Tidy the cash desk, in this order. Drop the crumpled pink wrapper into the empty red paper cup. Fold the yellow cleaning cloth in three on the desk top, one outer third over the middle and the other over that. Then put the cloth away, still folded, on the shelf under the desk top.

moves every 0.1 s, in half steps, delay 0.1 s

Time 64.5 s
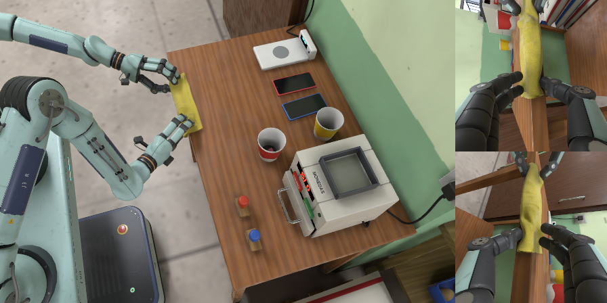C563 R468754404551526582533406510031t500474677i515527678m485526678e405652357 L455754449592529475467594490029t500527676i515476678m485475678e309698461

R498496499t500505500i500496500m500495500 Lt500496500i500506500m500505500
R497496498t500505500i500496500m500495500 L498496499t500496500i500506500m500505500
R496496500t500505500i500496500m500495500 L498496499t500496500i500506500m500505500
R497496501t500505500i500496500m500495500 L496494500t500496500i500506500m500505500
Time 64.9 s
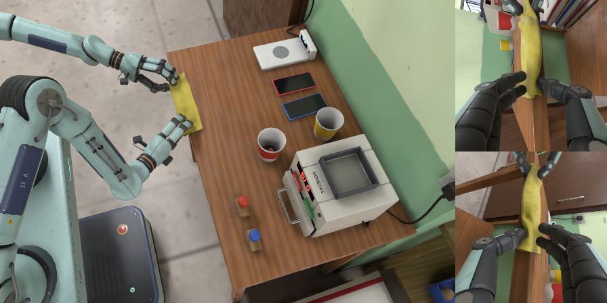C563 R468753403551526582533406510020t500479677i515522678m485520678e405651357 L454753448592529475467594490018t500522676i515483678m485480678e309698461

R498496499t500505500i500496500m500495500 Lt500496500i500506500m500505500
R497496498t500505500i500496500m500495500 L498496499t500496501i500506500m500505500
R497496498t500505500i500496500m500495500 L498496499t500496500i500506499m500506499
R498496499t500505500i500496500m500495500 L497496498t500495500i500506500m500506500
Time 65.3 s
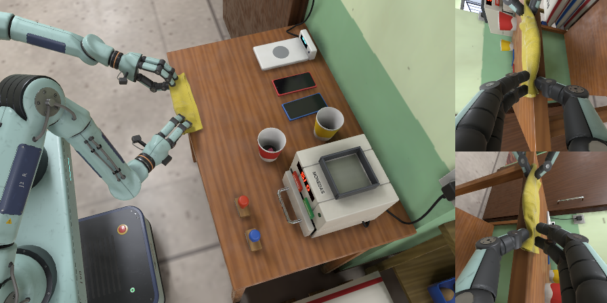C563 R467752403551526582533406510009t500485677i515518678m485515678e405650357 L454753448592529475467594490007t500518677i515490679m485486678e308697461

R500496500t500505500i500496500m500495500 L498496499t500494500i500506500m500505500
R500496500t500505500i500496500m500495500 L500496500t500494500i500505500m500505500
Rt500506500i500495500m500494500 L500496500t500494499m500506499
R500496500t500506499m500494499 L500496500t500497499m500506499
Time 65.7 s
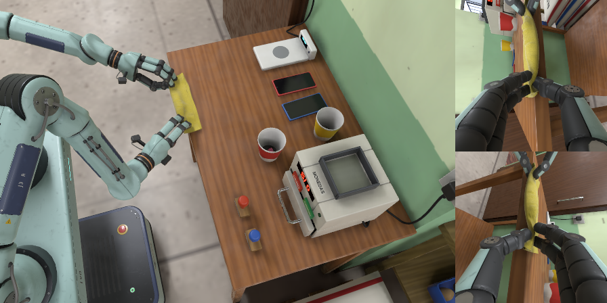C563 R467752403551526582533406510000t500490677i515514678m485511679e404649357 L453752448592529475467594490000t500514678i515494679m485491679e308696461

Rt500502499i500495500m500492499 Lt500493497i500507497m500505498
Ri500494499m500497498 L500498500t500485493i500514494m500511495
R500498500i500494499 Lt500477488i500519490m500516491
Ri500493499 Lt500476487i500521489m500517491
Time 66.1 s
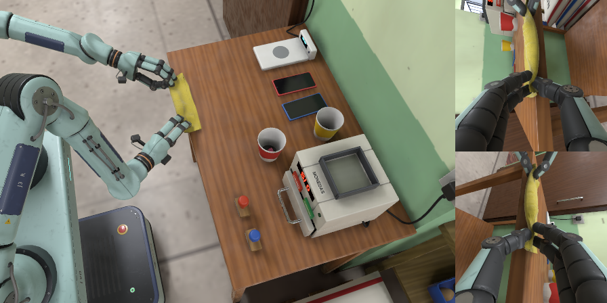C563 R467751403551526582533406510000t500489678i515511679m485509680e404649356 L453751448592529475467594490000t500512677i515494680m485493678e307696461

Lt500476488
Ri500493499 Lt500477488i500520490
Rt500512495i500493497m500492497
Rt500520491i500487494m500486494
Rt500526486i500482490m500481491
hold
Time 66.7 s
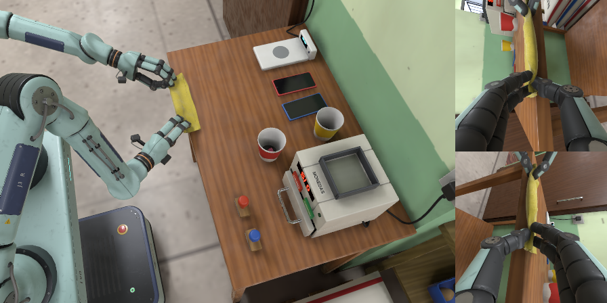C563 R467751403551526582533406510000t500490678i515508679m485509679e404649356 L453751448592529475467594490000t500511677i515495679m485494678e307696461

Rm500481491
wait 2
R485492493497500508500 L486492496500500507500
R473484487495500516500e481456485 L471484493496500517500
R467482485495500523500 L463480490495500523500
R468486487493502529500 L465484492493500529500
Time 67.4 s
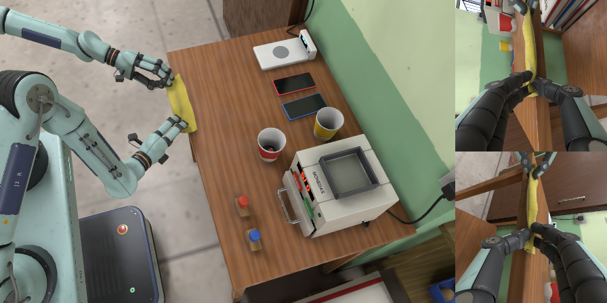C563 R464749402549531582538408512000t500490677i515508679m485509678e402644355 L450750447590534474462592489000t500511677i515495679m485494678e307688461

R470490488491500532500 L469490492492500531500
R472492489489500531500 L472492491491500532500
R474496488489500531500 L473494494491500532500
R476496489490500530500e512450463 L474496495492500531500
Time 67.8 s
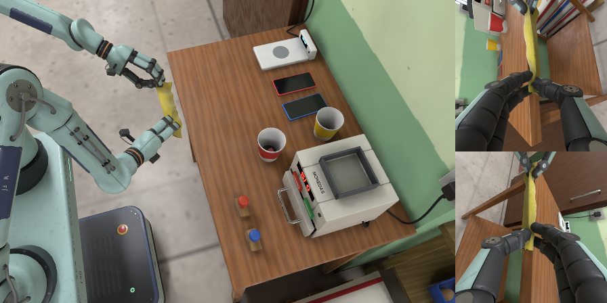C563 R457748400541545579557419516000t500490677i515508678m485509678e403631348 L443748445582551472444581483000t500511677i515495679m485494678e313662462

R479496491491500528500e515458467 L477496495491500528500
R482496491492500523500 L481496497494500524500
R485498493492500519500 L485496497494502520500
R490500493495500516500 L489498498496502514500
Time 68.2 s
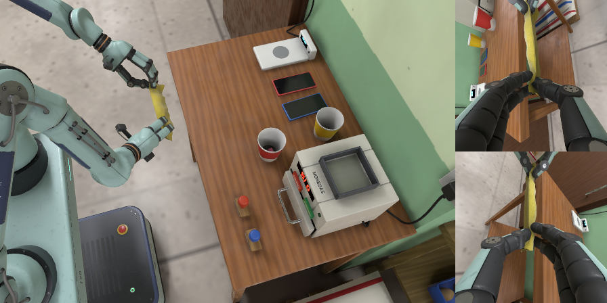C563 R451747398531557576571433520000t500490677i515508678m485508678e406622341 L438747444570564469429567479000t500511677i515495679m485494678e324642459

L494498501499500509500
hold
L499500502
hold
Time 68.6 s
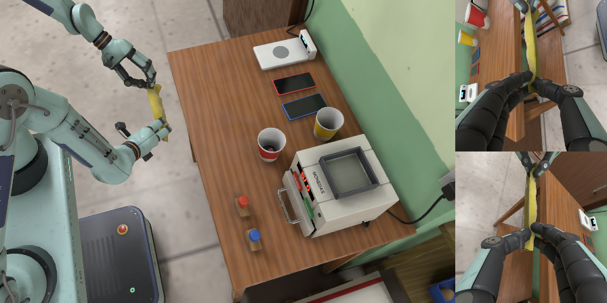C563 R450747398527560575576438522000t500490677i515508678m485508678e408620338 L436747443565568468424562478000t500511677i515495679m485494678e329636457

L499502502
R504504498 L499504502
R504512498e500512500 L501512503e503512499
R502520497e498522499 L501520503e503520499
R502528497e499528497 L502528501e501530498
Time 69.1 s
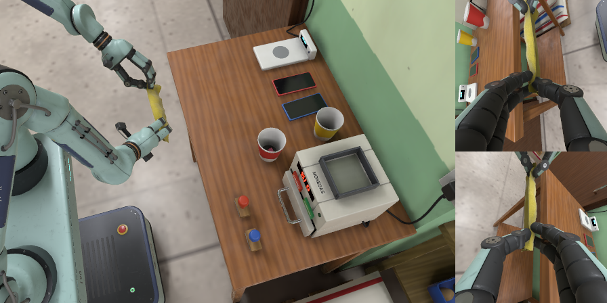C563 R450748398527560575576438522000t500490677i515508678m485508678e408621339 L436748443565569468424562478000t500511677i515495679m485494678e329637457

R502534497e501536498 L500534500e500536500
R504544498e502544501 L499544502e499544502
R503550499e504550505 L501550503e500550504
R501552498e506550506 L501550503e501550506
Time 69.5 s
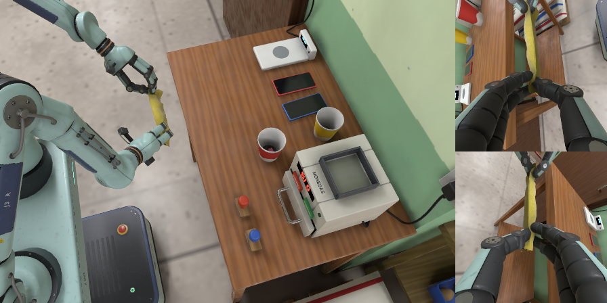C563 R450756398527560575576438522000t500490677i515508678m485508678e408628339 L436756443565569468424561478000t500511677i515495679m485494678e329645457

R502546497e503544502 L501544503e501544503
R502540497e501540498 L500540500e500540500
R504540498e501540498 L500540500e500540500
R504542498e500542500 L499542502e500542500
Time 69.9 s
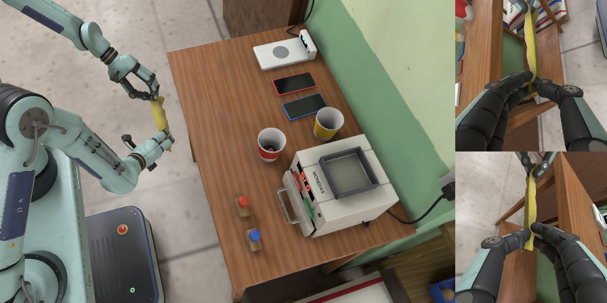C563 R450766398527560575576438522000t500490677i515508678m485508678e408638339 L436766443565568468424562478000t500511677i515495679m485494678e329655458

R504544498e502544501 L501542503e500544500
R501544498e502544501 L501544503e502544501
R501542498e500542500 L501542503e500542500
R502542497e500542500 L499542502e500544500
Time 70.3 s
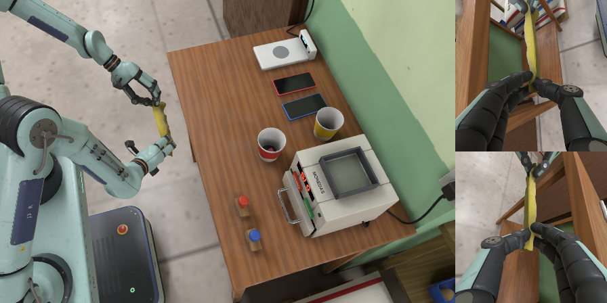C563 R450775398527560575576438522000t500490677i515508678m485508678e408647339 L436775443565568468424562478000t500511677i515495679m485494678e329664458

R502542497e501542498 L499542502e500542500
R504544498e503544499 L499544502e500544500
R504542498e501542498 L501542503e500542500
R502544497e500544500 L501542503e500544500
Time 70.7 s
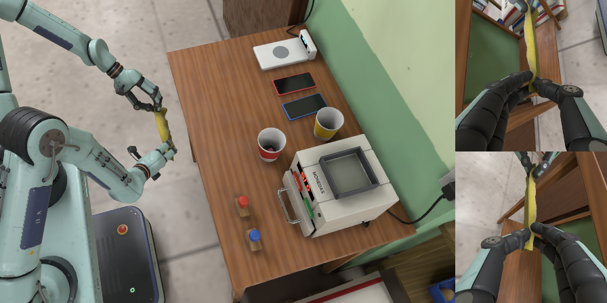C563 R450784398527560575576438522000t500490677i515508678m485508678e408657339 L436784443565568468424562478000t500511677i515495679m485494678e329673458

R502544497e502544501 L499544502e502544501
R504544498e502542501 L499542502e500544500
R503540499e501540498 L501540503e500540500
R502540497e500540500 L501540503e500542500
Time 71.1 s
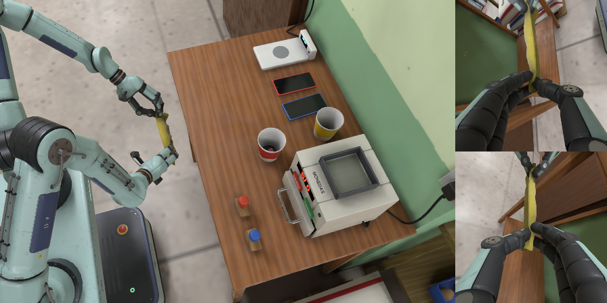C563 R450793398527560575576438522000t500490677i515508678m485508678e408666339 L436793443565568468424562478000t500511677i515495679m485494678e329682458

R502538497e498540499 L501540503e500540500
R502540497e500540500 L499540502e500540500
R502542497e503540499 L499540502e500540500
R504540498e501540498 L499540502e500540500
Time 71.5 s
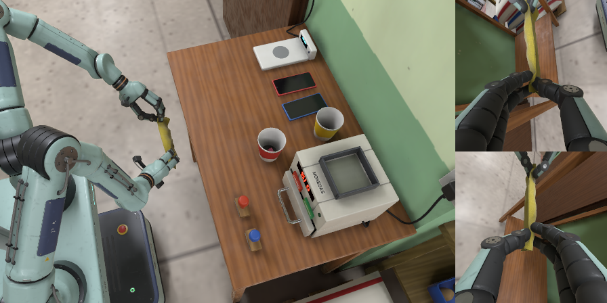C563 R450802398527560575576438522000t500490677i515508678m485508678e408674339 L436802443565568468424562478000t500511677i515495679m485494678e329691458

R504542498e500542500 L501540503e500542500
R501544498e502544501 L501542503e500544500
R502544497e502544501 L501542503e500544500
R504542498e500542500 L499542502e500542500
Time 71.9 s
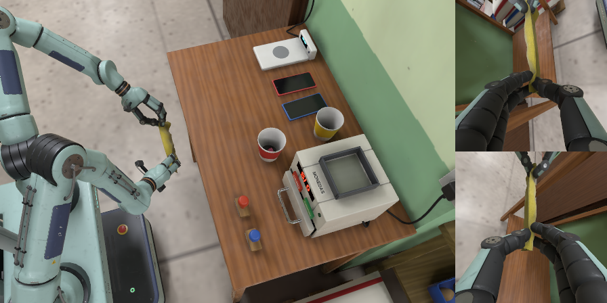C563 R450811398527560575576438522000t500490677i515508678m485508678e408683339 L436811443565568468424562478000t500511677i515495679m485494678e329700458

R504540498e501540498 L499540502e500540500
R502536497e498536496 L499536502e501536498
R502528497e495530492 L502528501e500530496
R502520497e497520493 L502518501e500522496
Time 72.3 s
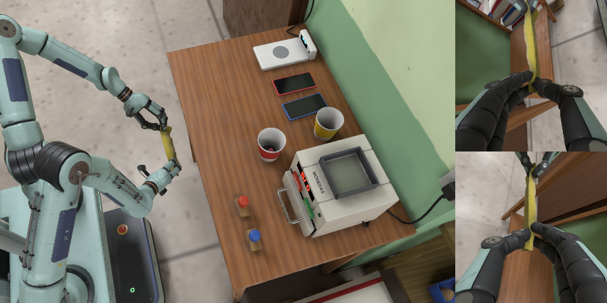C563 R450819398527560575576438522000t500490677i515508678m485508678e408692339 L436819443565568468424562478000t500511677i515495679m485494678e329708458

Re499512497 L501510503e500512500
R503504499 Le500504500
L499502502
hold
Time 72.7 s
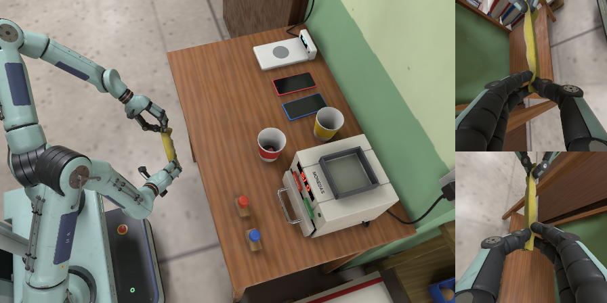C563 R450822398527560575576438522000t500490677i515508678m485508678e407695338 L436822443565568468424562478000t500511677i515495679m485494678e329711457

hold
R506522483 L506524487
R515546467 L512548470501500498500
R523572450501500498500e553564532 L519570455
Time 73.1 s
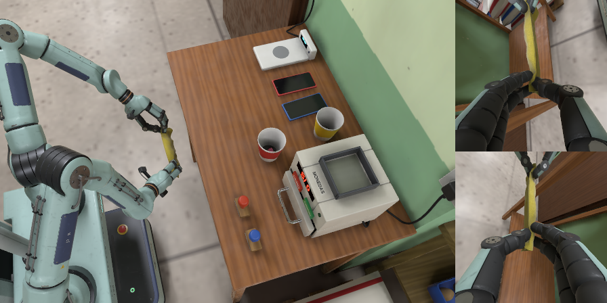C563 R450823397527560575576438522000t500490677i515508678m485508678e408696339 L437823442565569468424562478000t500511677i515495679m485494678e329712458

R524584441e564582534 L521580449502500497500
R526592438500500496500e574592529 L524588444504498498500
R530592439e580598521 L527590444504498498500
R540590442e579602511 L535590446
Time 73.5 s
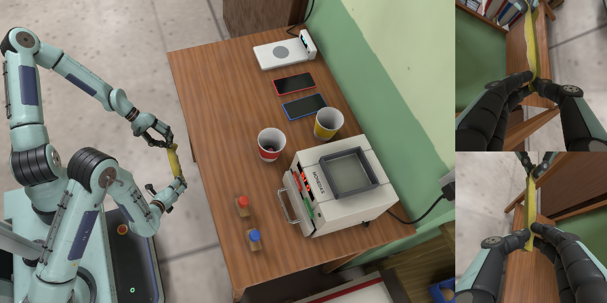C563 R454840386528560575575437522000t500490677i515508678m485508678e421711345 L441840432567567469426563478000t500511677i515495679m485494678e333730466

R548590448501500498500e578602501 L543590452503498499500
R560588455e574598493 L556584462504498498500
R569582464499500497500e566592486 L566580471
R580574476e557582482 L579574482502500501500
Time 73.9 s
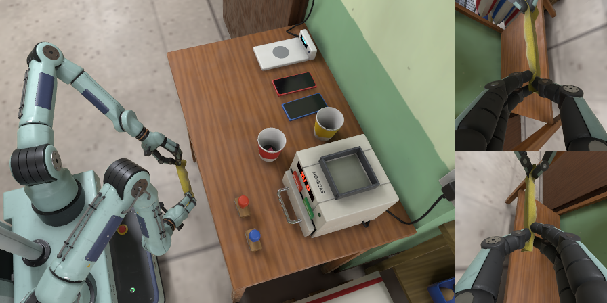C563 R464858376529559576574436522000t500490677i515508678m485508678e437732346 L450858421568567470427565478000t500511677i515495679m485494678e342754472

R590566487500500500500e548570481 L588566493
R597556498e537560483 L595556504
R601550506499502502500e534554481 L598548514501500503500
R605544511e528548482 L602542519
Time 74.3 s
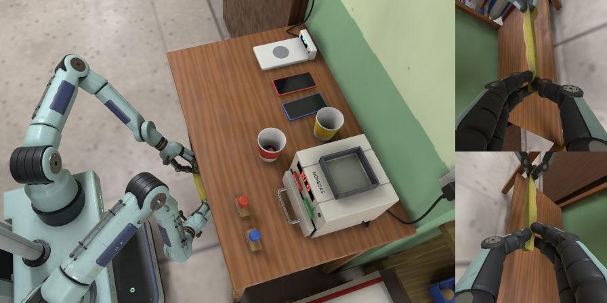C563 R482872374528559576574436522000t500490677i515508678m485508678e447747342 L468872419568567470427565479000t500511677i515495679m485494678e361768472

R606540514e526550481 L603538521
R604538515497500501500e527556480 L602538523502498501500
R604538515 L602536523
R596540514e528562471 L594538520501498503500
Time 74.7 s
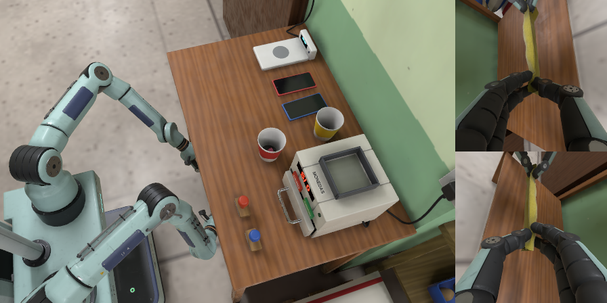C563 R504881377528559576574437522000t500490677i515508678m485508678e453757338 L490881423567568470426564478000t500511677i515495679m485494678e382773467

R582542513499502502500e523564472 L581540519
R552548505e515564477 L551550514501500503500
R518558498498502503500e505562484 L517560506501500503500
R491560492500502504500e497552491 L491558499500498504500
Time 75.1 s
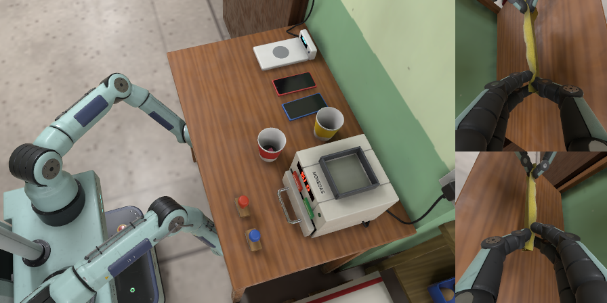C563 R520890381527560575575438523000t500490677i515508678m485508678e458770332 L506890426566569469425562478000t500511677i515495679m485494678e398779459

R476550489500502504500 L473550497501498506500
R464542486498500503500 L461540494501500506500
R458534484498500503500 L456534491500500504500
R458530484 L458528492
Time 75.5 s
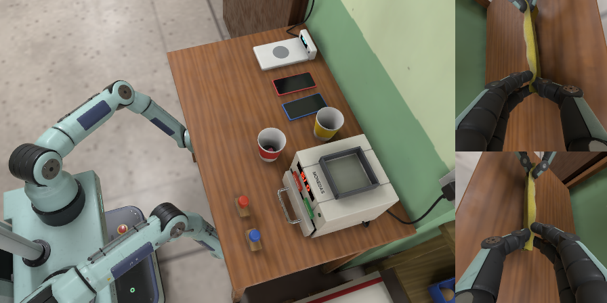C563 R516900379525562574577441523000t500490677i515508678m485508678e457779331 L502900425563571469423559478000t500511677i515495679m485494678e398786458

R464524486499500502500 L464522493501500503500
R478514490499500502500 L478514498
hold
hold
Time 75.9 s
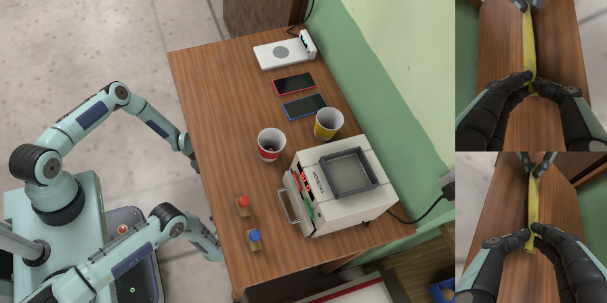C563 R508905377524563574578442523000t500490677i515508678m485508678e456780332 L495905423562572469422558477000t500511677i515495679m485494678e394789459

hold
R500500496t500521489i500485493m500485493 L496500502t500480490i500516491m500513493
R496500495t500506494i500497496m500497496e494502506 L494498501t500493495i500502496m500501497
R493498496t500490498i500512499m500511499 L492498502t500509499i500486499m500487500
R492498495t500484500i500516500m500516500 L492498502t500515500i500483499m500482500
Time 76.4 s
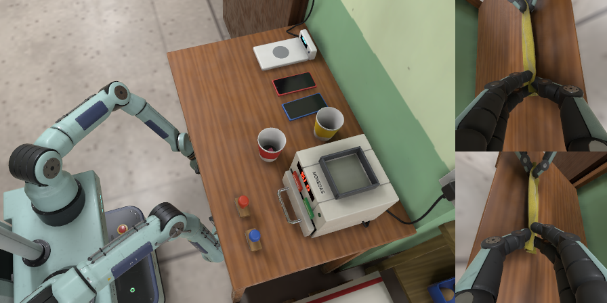C563 R508905377524563574578442523000t500490677i515508678m485509678e456780332 L494905422562572469421558477000t500511676i515494679m485493677e393789459

R490498493t500482501i500518501m500518501 L488498500t500517501i500481500m500481501
R488498497t500490501i500510501m500510501 L489496495t500510501i500489500m500490501
Rt500497500i500503500m500503500 Lt500503501i500496501m500497501
R497498501 Lt500499500
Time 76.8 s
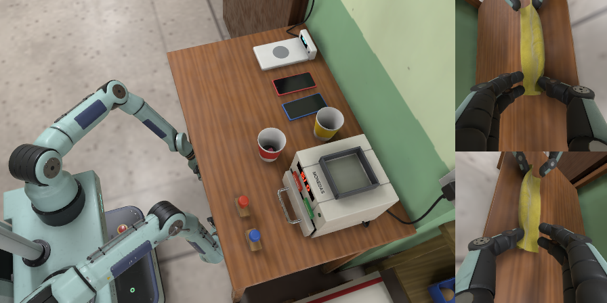C563 R506905376524563574578442523029t500473677i515525678m485525678e455779333 L492905422562572469422558477029t500527676i515475678m485475678e391789460

Rm500499500 L500500500t500499500i500501500
hold
hold
R480492487 L476492496
R459484476 L451482495
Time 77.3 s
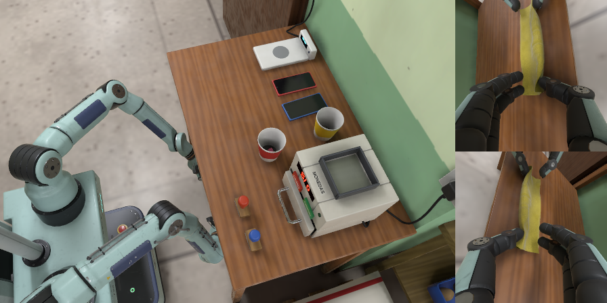C563 R506905376524563574578442523029t500474677i515525678m485525678e455779333 L492905422562572469421558478028t500526677i515476678m485475678e391789460

R439468470502500501500e496460514 L431466489500498500500
R428458472 L424458482
R420448479 L423448476497500501500
R423444486e488436518 L428444472
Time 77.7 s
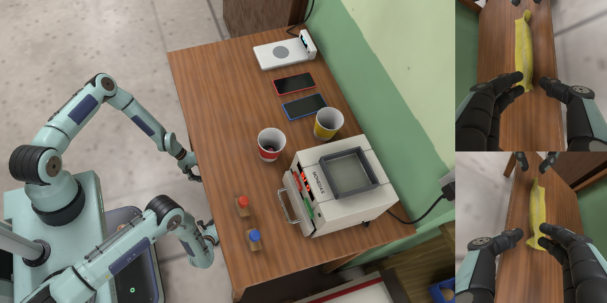C563 R494899370524563574579443523029t500474676i515525678m485525678e455771335 L479898420562572470422558477028t500526677i515476678m485475678e379784466

R432448491 L436446473
R441456492 L446454477
R454464494 L457466482
R464474496e489474510 L467474488
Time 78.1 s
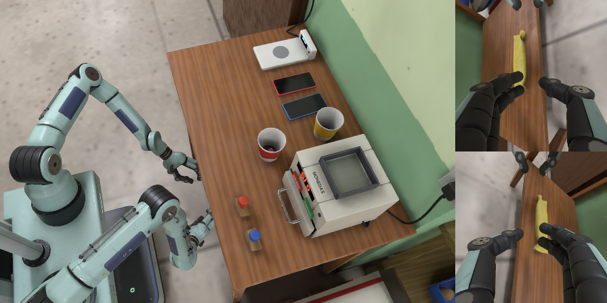C563 R479888367525563574579442523029t500474676i515525678m485525678e452759339 L465887414562572469422557476028t500526677i515476678m485475678e367776470

R482486498e489488510 L483486494500500500500
hold
L501500498
hold
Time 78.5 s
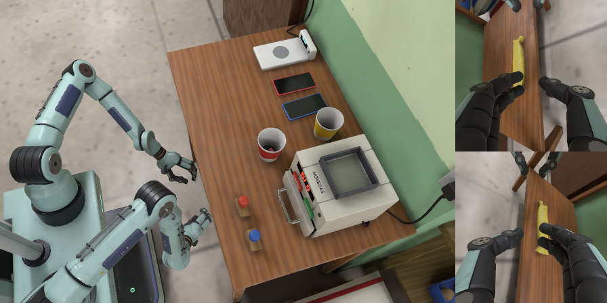C563 R474884367524563574579443523029t500474676i515525678m485525678e451755340 L460884413562572469422557476028t500526677i515476678m485475678e363773471

R504502500 L504500500
R524506506498500503500 L526506507500500504500
R550512515497498508500 L552512512498500506500
R576518526498498511500e510512492 L577518517496502509500
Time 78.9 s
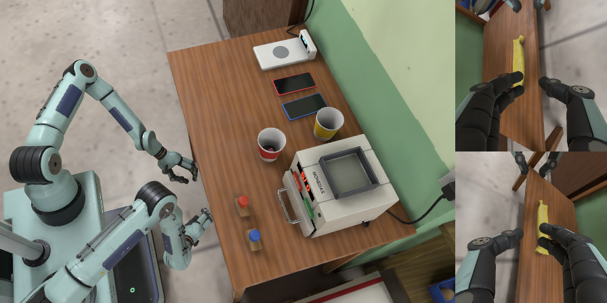C563 R476885367523563574579443523029t500474676i515525678m485524678e451756340 L462884413561573469421556476028t500526677i515476678m485475678e366772471

R591522533497500512500e513522492 L591524521496502514500
R595524533494500513500e517526485 L602524523497500515500e585476476
R596524532495500511500 L600524522499500513500
R593528529496500509500e521546475 L616536527497500512500e696450400
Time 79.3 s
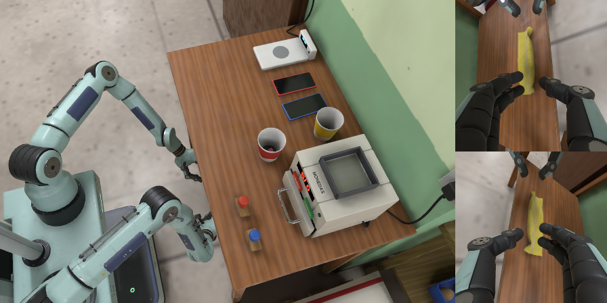C563 R494890374517567573584451525029t500474676i515525678m485524678e454760337 L478888417555576467417550476028t500526677i515476678m485475678e388768466

R588540526497502508500 L652544537496498509500
R574544522 L664542545501496503500e674504386
R560540518 L648536544e591560430
R540536512 L599536528e541572460
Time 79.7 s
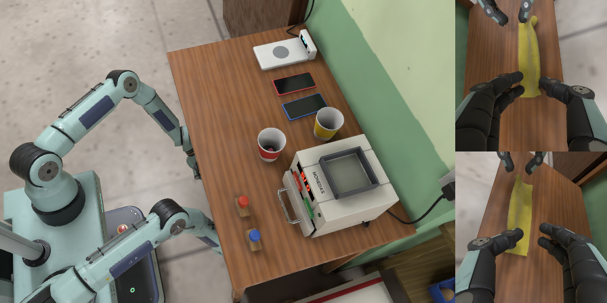C563 R512897380513569571586457526029t500474676i515525678m485524678e459772330 L492897420550579464413543475028t500526677i515476678m485475678e412766453

R523530508 L558544521e515574477
R512528503 L535542513
R504528500 L507534504
R503518502 L501518503
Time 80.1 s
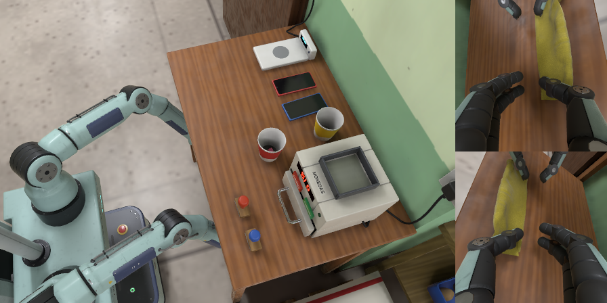C563 R518904381513569571586457526029t500474676i515525678m485524678e460783326 L506904424550579465413543475028t500526677i515476678m485475678e418778446

R509510504 L508508503
R521504504 L520504506
R531504508 L531504511
R531502508 L532502509
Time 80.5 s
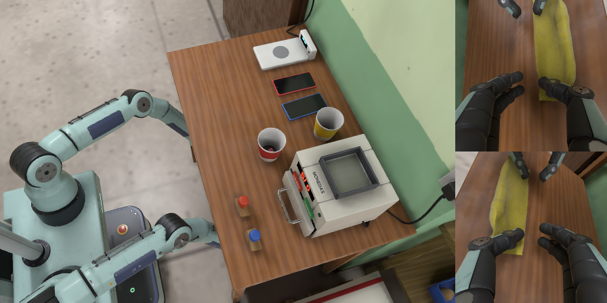C563 R521907382513569571586456526027t500475676i515525678m485524678e460787324 L508906425550579466414544475027t500525676i515476678m485475678e419781444

R524502506t500498501 L524500506
R515496503 L515496503t500502501
R506488502 L505488503
R498470499t500498501 L497470501
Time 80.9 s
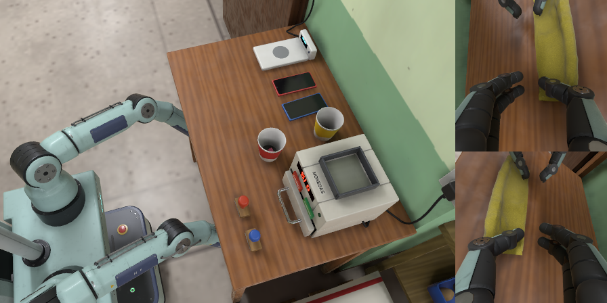C563 R526906383513569571586457526028t500475676i515525678m485524678e461790321 L514906426550579466414543475027t500525676i515476678m485475678e423782440

R491452499t500499500e499442528 L489452498
R471448493t500501500e493426536 L470448490
R449452486e489420538 L450452485t500499500
R434456481t500501500e487420535 L437458480
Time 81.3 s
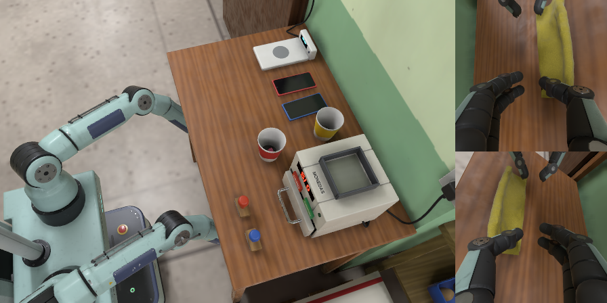C563 R524898383514569571586456525029t500473677i515525678m485524678e461779326 L511898425550579466414544475028t500527677i515476678m485475678e421773445

R425460480501498498500e481428533 L425460480499502497500
R417464477500498496500e478432531 L415464476500502496500
R408466473502498494500e476438530 L408466473502500494500
R403470470503500492500 L403470470501500491500
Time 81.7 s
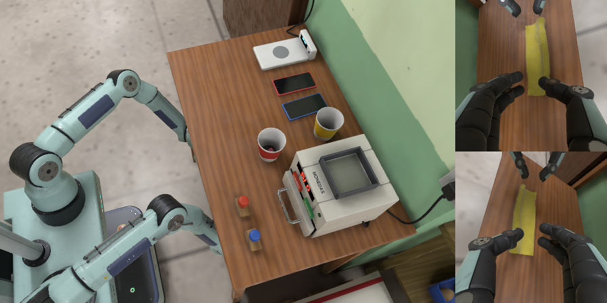C563 R508889378515568572585454525028t500474677i515525678m485524678e457763334 L495889421552579467415546475027t500526677i515476678m485475678e407763457

R398474470504500491500e477458521 L399472472501500491500
R404472471504498491500e479466517 L403472473501502491500
R415476473503498492500e480476516 L412474474501502491500
R426480478502500494500e486482510 L426480478501500491500
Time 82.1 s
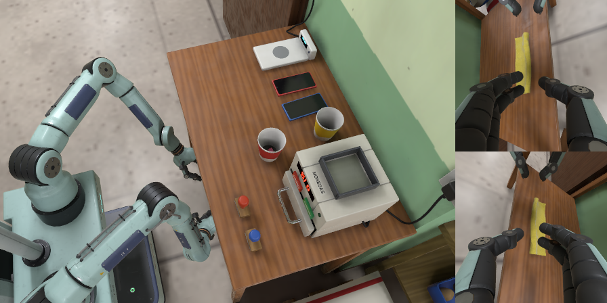C563 R487883372520565573582448524028t500474677i515525678m485524678e452753339 L474883415557576468418551476027t500526677i515476678m485475678e383764468

R442486484502500497500e491490506 L443484482500500493500
R459488490502498497500 L461488487
R480496494 L480496494
R494498498
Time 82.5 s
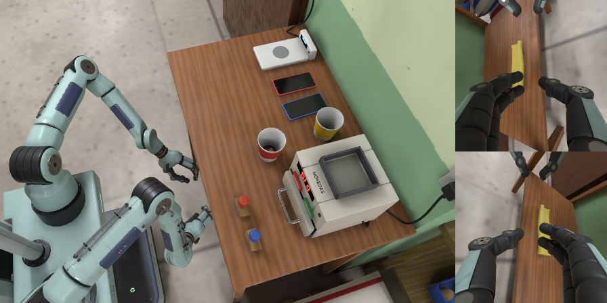C563 R474879368523564573580444524028t500474677i515525678m485524678e449750341 L462879411560573469420556476027t500526677i515476678m485475678e366768471

L500500500500500500500
hold
hold
hold
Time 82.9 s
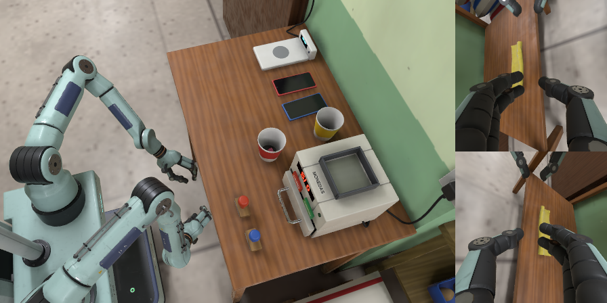C563 R474879368522564574579444524028t500474677i515525678m485524678e449750341 L461878411561573469420556477027t500526677i515476678m485475678e365768471

hold
hold
hold
hold
